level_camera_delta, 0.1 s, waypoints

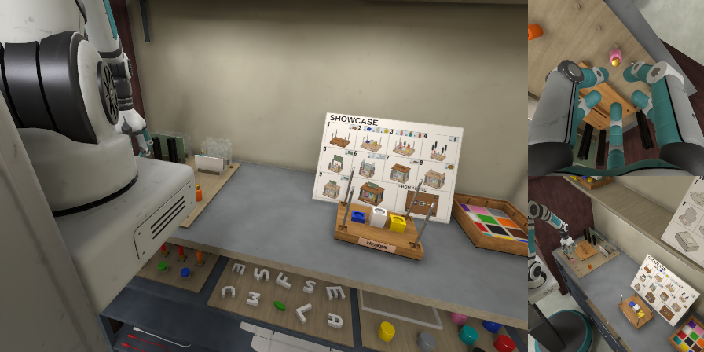R -375 315 672, 0 100 -1, -91 0 41, 43, tips 0 -28 147, 27 -9 147, 18 24 146, -17 24 146, -28 -9 147. Base. Camera 486, 3 46 89, 100 -6 0

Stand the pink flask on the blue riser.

R499546501500500500492t500503500i497501500m497496500r502496500l505501500 B500500500
